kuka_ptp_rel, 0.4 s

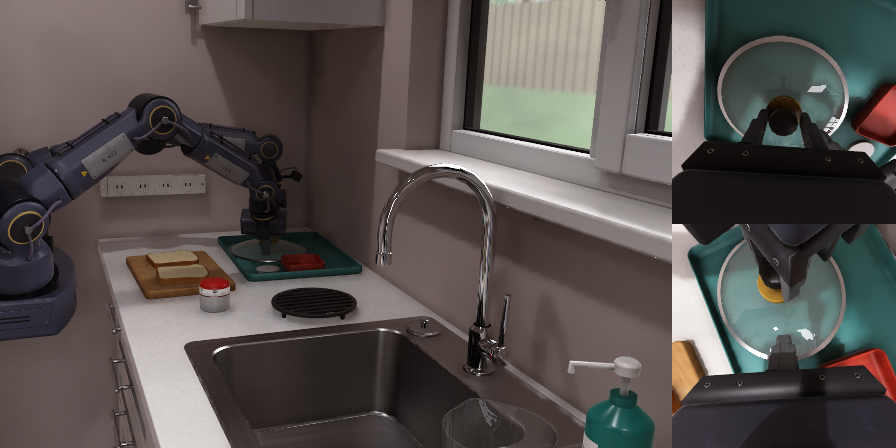R joints -24 65 -19 62 32 44 -73, 645 44 31, 19 47 -86, 92 -39 0, 0. L joints -4 71 21 33 -40 84 -152, 676 123 58, 0 0 -100, 17 -98 0, 46. Torso joints 567. Base. Camera 99 -1709 521, 38 90 -22, 92 -38 3

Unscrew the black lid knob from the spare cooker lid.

R: GRIP(0.4)
L: PTP_REL {A1 0.09, A2 -0.51, A3 -0.23, A4 0.98, A5 0.35, A6 -0.73, A7 2.85}
L: GRIP(7.8)
